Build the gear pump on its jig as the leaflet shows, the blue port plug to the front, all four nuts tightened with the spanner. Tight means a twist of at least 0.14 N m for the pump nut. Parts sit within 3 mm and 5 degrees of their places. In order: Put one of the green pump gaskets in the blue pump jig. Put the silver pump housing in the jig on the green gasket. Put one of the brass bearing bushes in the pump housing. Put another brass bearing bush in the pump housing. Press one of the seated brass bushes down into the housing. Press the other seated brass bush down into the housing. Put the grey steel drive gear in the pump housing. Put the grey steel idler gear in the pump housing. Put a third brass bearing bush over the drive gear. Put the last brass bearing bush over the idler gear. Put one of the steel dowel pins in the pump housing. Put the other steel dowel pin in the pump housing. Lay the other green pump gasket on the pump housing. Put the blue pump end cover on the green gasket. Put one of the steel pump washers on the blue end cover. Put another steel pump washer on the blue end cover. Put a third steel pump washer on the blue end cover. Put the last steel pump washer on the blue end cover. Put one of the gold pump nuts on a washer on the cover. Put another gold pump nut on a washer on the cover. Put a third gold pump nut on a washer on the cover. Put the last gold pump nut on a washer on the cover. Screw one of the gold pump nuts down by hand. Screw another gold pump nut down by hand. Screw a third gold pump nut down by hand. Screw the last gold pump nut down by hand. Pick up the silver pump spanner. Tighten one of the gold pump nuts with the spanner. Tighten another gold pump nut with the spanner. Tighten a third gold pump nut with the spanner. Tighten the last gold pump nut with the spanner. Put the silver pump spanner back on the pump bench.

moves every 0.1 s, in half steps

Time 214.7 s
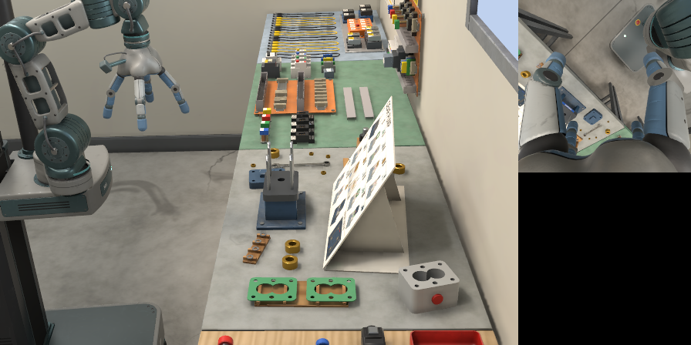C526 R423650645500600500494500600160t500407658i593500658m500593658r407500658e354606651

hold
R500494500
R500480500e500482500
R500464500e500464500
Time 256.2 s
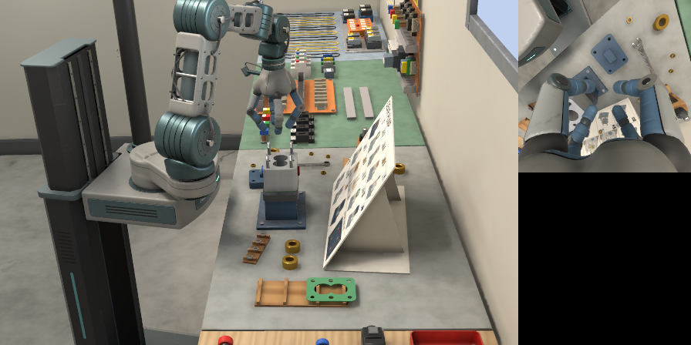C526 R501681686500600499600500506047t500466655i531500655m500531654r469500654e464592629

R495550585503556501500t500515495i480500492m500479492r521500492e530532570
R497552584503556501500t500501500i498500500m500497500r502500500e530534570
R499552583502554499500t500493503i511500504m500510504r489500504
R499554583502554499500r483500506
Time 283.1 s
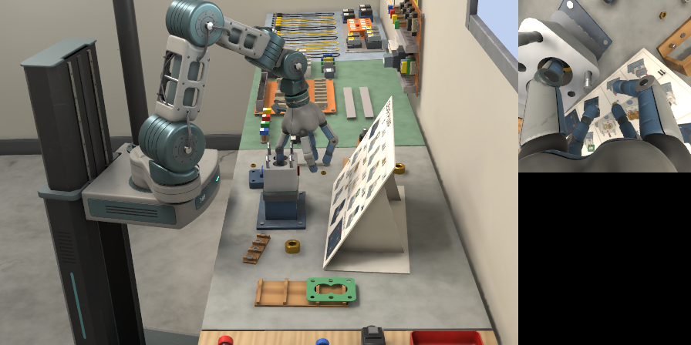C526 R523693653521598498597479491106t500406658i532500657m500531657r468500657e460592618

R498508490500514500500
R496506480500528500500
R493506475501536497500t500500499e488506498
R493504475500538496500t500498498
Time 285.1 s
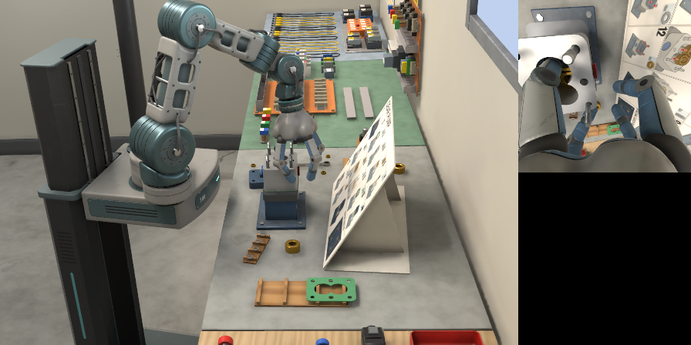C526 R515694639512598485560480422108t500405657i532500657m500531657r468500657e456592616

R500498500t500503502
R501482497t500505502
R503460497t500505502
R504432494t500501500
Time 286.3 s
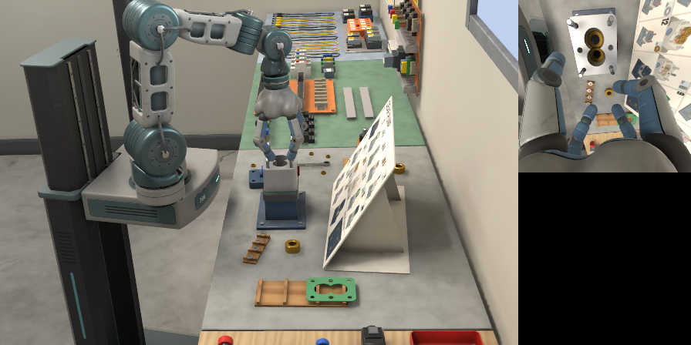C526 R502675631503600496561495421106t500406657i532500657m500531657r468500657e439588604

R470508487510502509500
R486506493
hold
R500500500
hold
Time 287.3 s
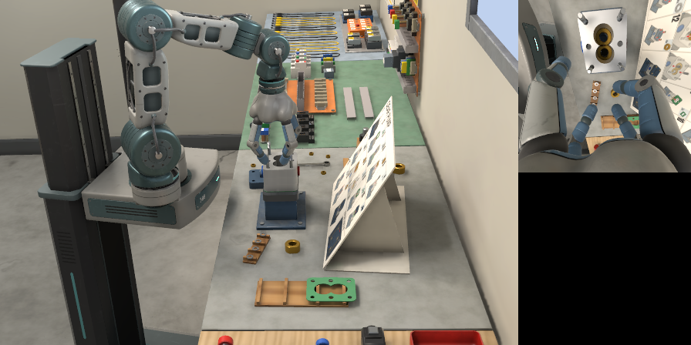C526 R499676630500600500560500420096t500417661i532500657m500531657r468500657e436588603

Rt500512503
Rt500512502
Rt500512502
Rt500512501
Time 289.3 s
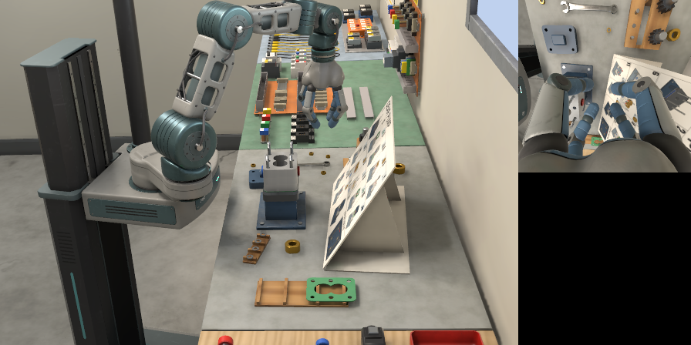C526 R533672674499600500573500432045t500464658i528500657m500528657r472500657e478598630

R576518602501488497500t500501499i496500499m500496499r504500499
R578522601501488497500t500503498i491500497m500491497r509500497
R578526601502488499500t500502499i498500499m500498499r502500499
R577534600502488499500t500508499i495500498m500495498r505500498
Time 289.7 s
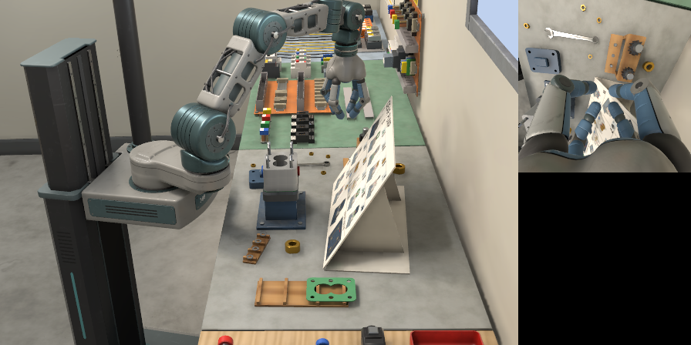C526 R550677696499600500579501439034t500469656i523500655m500522656r478500656e496607649

R572540593501488497500t500509498i492500496m500492496r508500496e568564588
R560546579501490497500t500509497i490500495m500489495r511500495
R547546558501494497500t500498502i507500503m500508503r492500503
R529542533501496497500
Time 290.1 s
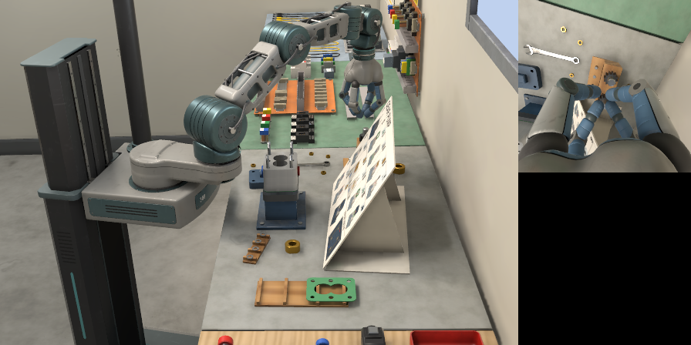C526 R563686713499600500583501445019t500478655i517500653m500516653r484500653e509620665

R515532515
R505516502r495500502
hold
hold
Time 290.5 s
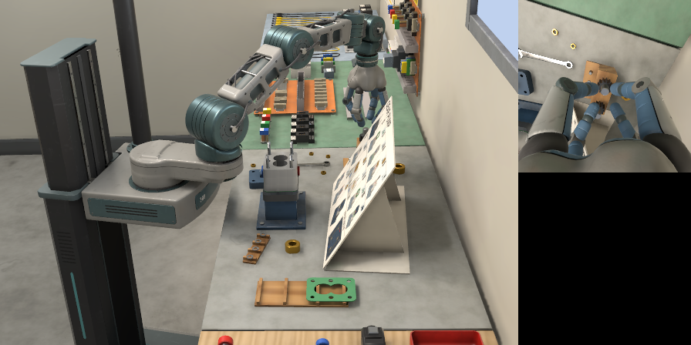C526 R564691715500600500584500445035t500473657i527500657m500527657r473500657e510622668

hold
hold
R500516500
R500532500
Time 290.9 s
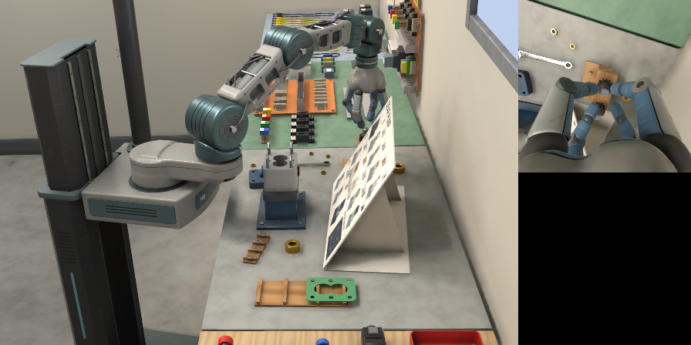C526 R564693715500600500584500445035t500473657i527500657m500527657r473500658e510623667

R500536500
R500530500
R500518500
hold
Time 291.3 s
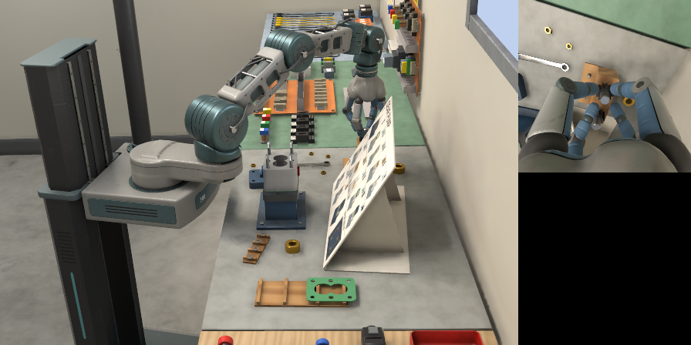C526 R565698715500600500584500445035t500473657i527500657m500527657r473500658e511625668

hold
hold
Rt500512500i489500500m500488500r512500500
hold
Rt500506500i494500500m500494500r506500500
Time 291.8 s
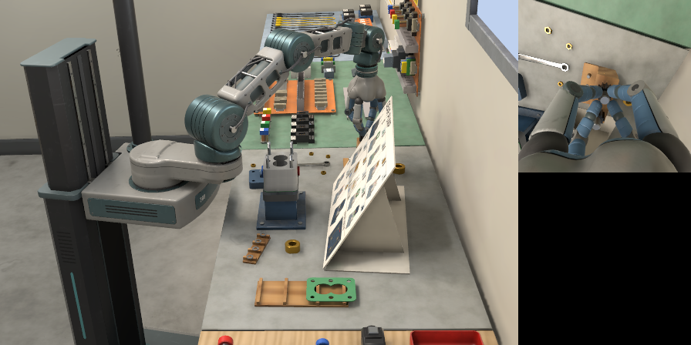C526 R565698715500600500584500445017t500483658i519500658m500518658r482500658e511625668

Rt500504498i493500497m500493497r507500497
Rt500507496i489500494m500488494r512500494
Ri490500496m500490495r510500495
Ri490500496m500490495r511500495
Rt500507497i489500495m500489494r511500494
Rr512500494
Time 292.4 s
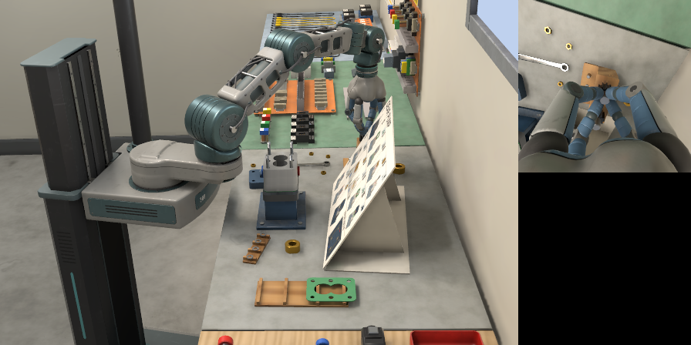C526 R565698715500600500584500445013t500484656i516500656m500516657r484500657e511625668

Ri489500494m500488494
Rt500507496i488500494
Rt500508496r513500494
Rr513500493
Ri487500493m500487493
R497496499r514500493
Rm500486493
Rt500509496i486500493
R500498500r515500492
R500496500t500509495i485500492m500485492
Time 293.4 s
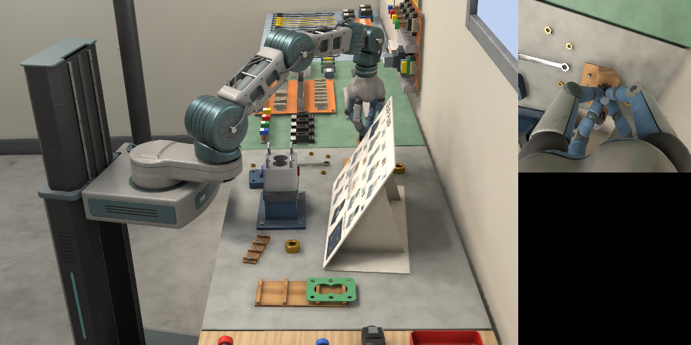C526 R564698715500600500584500445013t500485657i516500656m500516657r484500657e510624668

R500480500
R500458500r516500491
R500434500t500510495m500484491
R499418498e498484501
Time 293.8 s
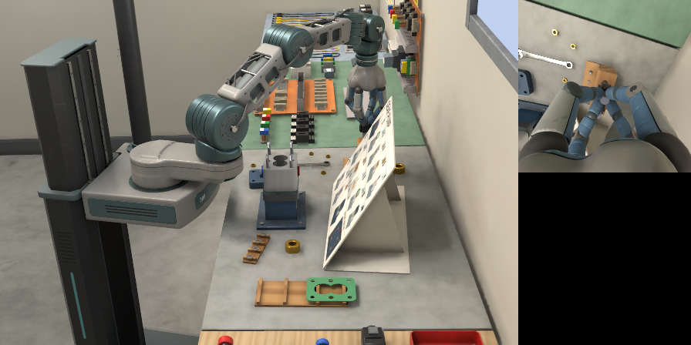C526 R565688715500600500584500445013t500485656i516500656m500516656r484500657e510622667

R500424500e497482503
R497442499e496478506
R496462500e496480506
R491476495e492482497
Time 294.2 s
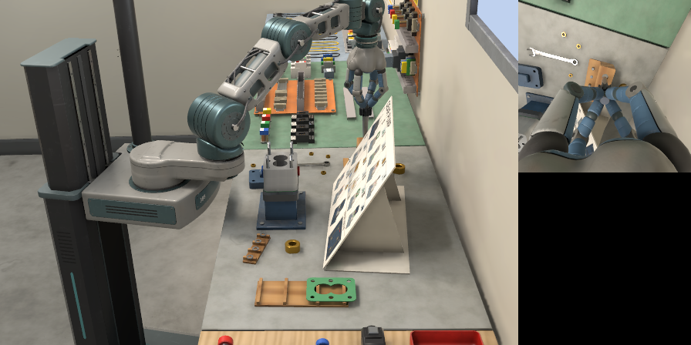C526 R564677715500600500584500445013t500485656i516500656m500516656r484500657e509617668

R477484488500498500500e484482483
R459486481500496500500e467470468
R434484474500490500500e451456458
R414482467500486500500e438446446
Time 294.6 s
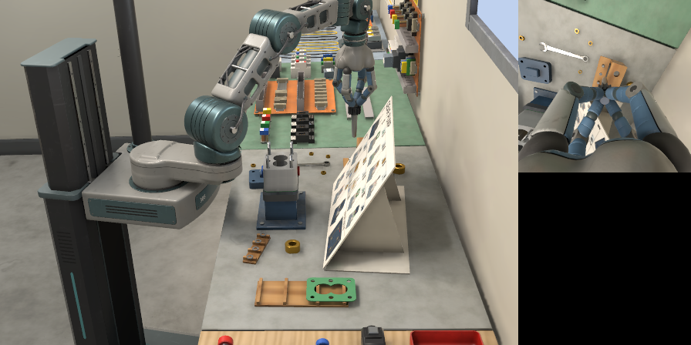C526 R553675710500600500586500450013t500485656i516500656m500516656r484500657e502611662

R398480459500482500500
R391476453501480502500
R390468451499476503500t500509495i484500491
R395462447499474503500
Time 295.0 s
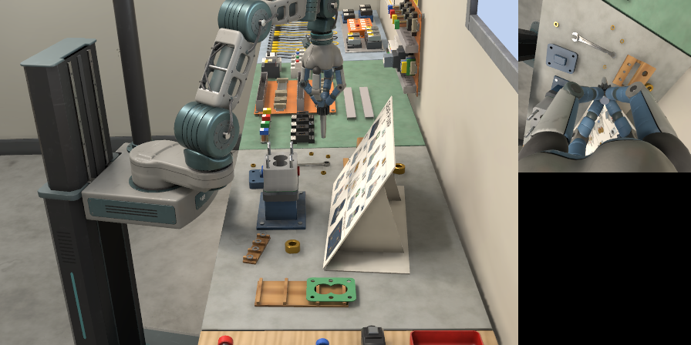C526 R530669700501600500593499464013t500485656i516500656m500516656r484500657e486599647

R398458446499472503500
R401454442499472503500
R409456435499472503500
R419460422499472503500
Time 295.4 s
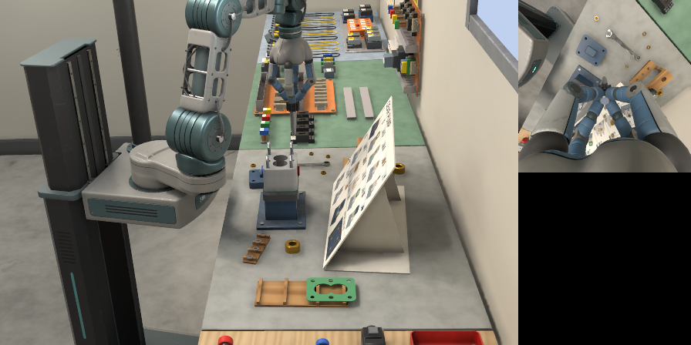C526 R510661687500600500599500484013t500485656i516500656m500516656r484500657e469591631

R440470402499478503500
R464480389498484501500
R481490390499490503500
R491496402
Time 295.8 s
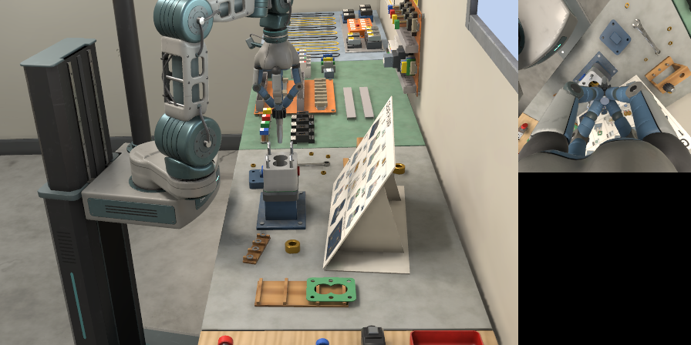C526 R503657665500600501600500495013t500485656i516500656m500516656r484500657e455588613

R496504424
R498516449
R500540474
R501558491
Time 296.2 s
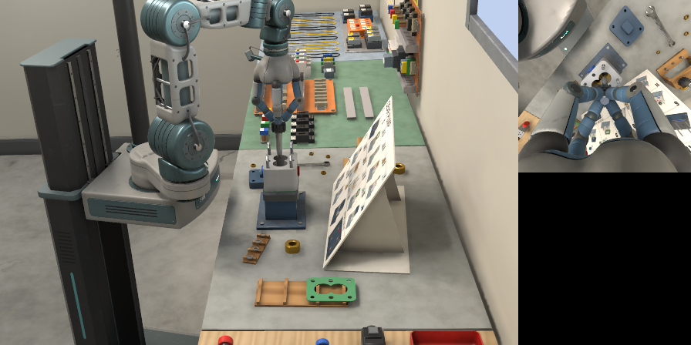C526 R502664655499600500600501495013t500485656i516500656m500516656r484500657e449588607

R502552499
R501534502
R500516500
hold
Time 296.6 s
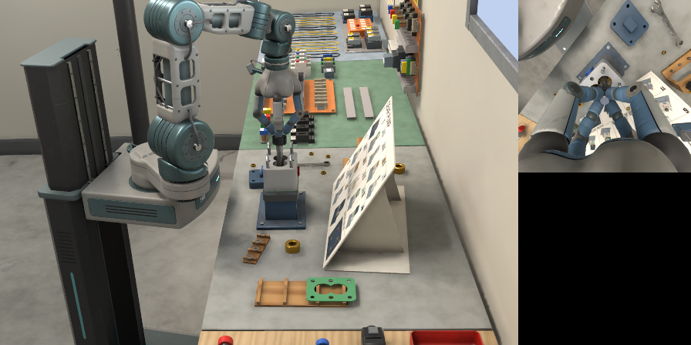C526 R502671655499600500600501495013t500485656i516500656m500516656r484500657e450588609

hold
hold
R498500501
R498506501
R500510500
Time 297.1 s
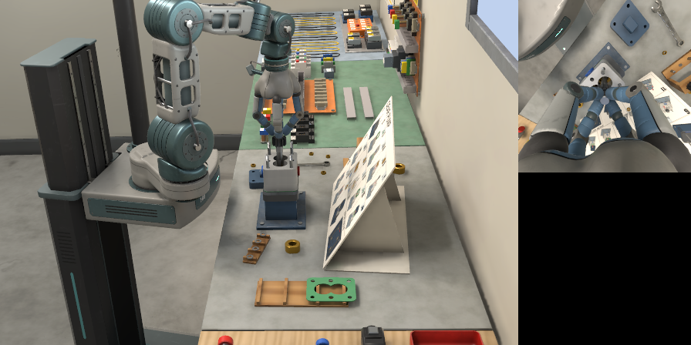C526 R502672655499600500600501495013t500485656i516500656m500516656r484500657e450588609

R500510500
R500508500501500497500
R498508501
R500510500
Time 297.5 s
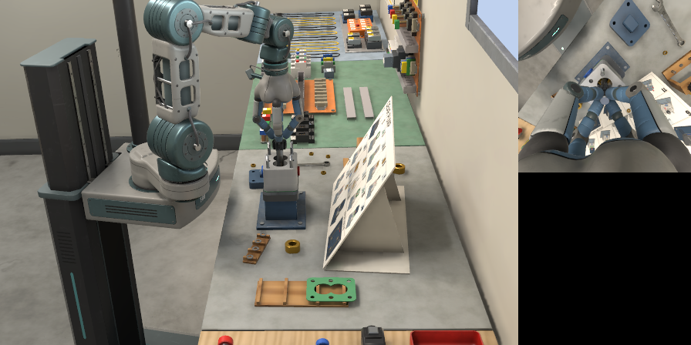C526 R502674655500600500600500495013t500485656i516500656m500516656r484500657e450588609

R500510500
R500510500
R500508500
R500510500
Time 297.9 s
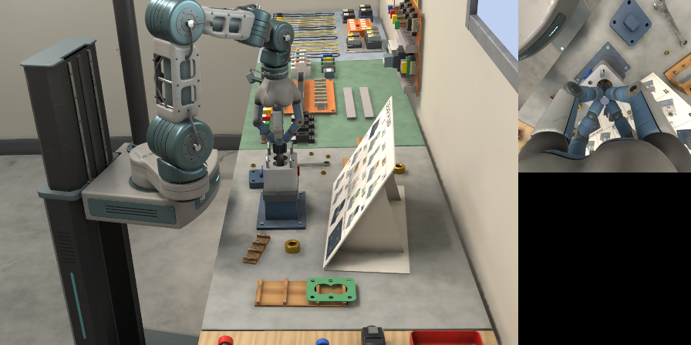C526 R502676655500600500600500495013t500485656i516500656m500516656r484500657e451588609

R500510500
R500510500
R500508500
R500510500
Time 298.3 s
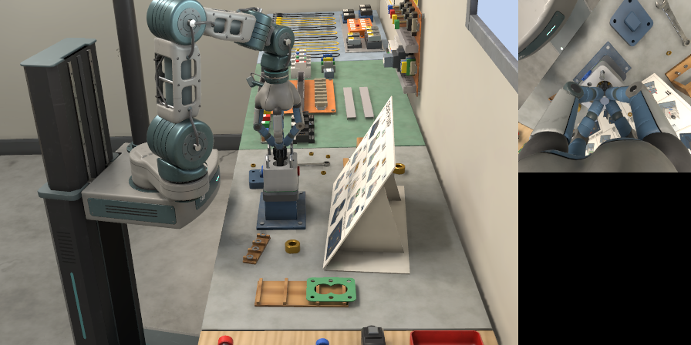C526 R502679655500600500600500495013t500485656i516500656m500516656r484500657e452588610

R500510500
R498510501
R498508501
R500508500
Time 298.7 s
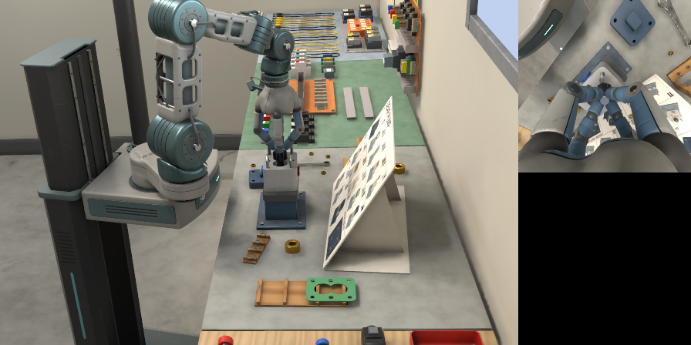C526 R502682655500600500600500495013t500485656i516500656m500516656r484500657e452588611

R500510500
R500510500
R500510500t500508496i483500491
R500510500
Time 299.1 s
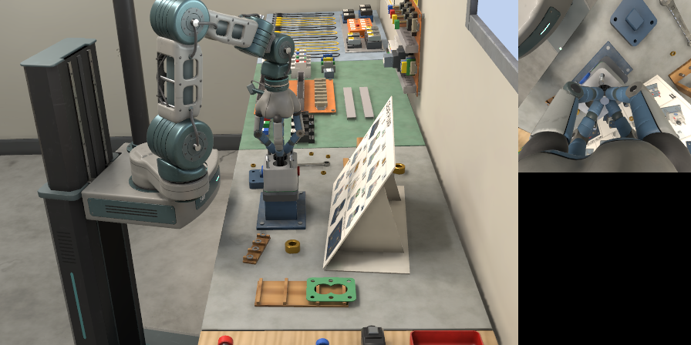C526 R502684655500600500600500495013t500484656i515500656m500516656r484500657e453588611

R500510500
R500508500
R500508500
R500506500
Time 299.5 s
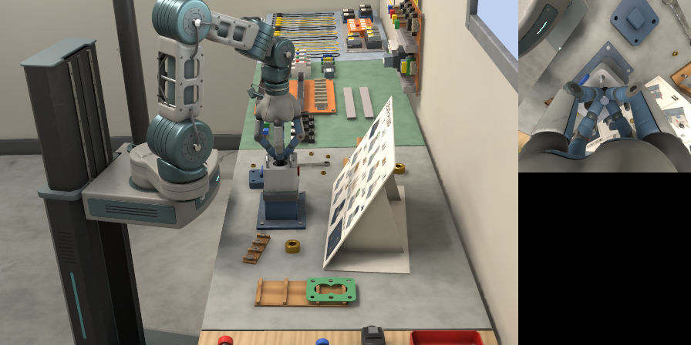C526 R502686655500600500600500495013t500484656i515500656m500516656r484500657e454588612

hold
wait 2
R500500500t500504498i491500496m500492496r509500496
Rt500501500i499500500m500501500r499500500
Rt500498500i502500500m500502500r498500500
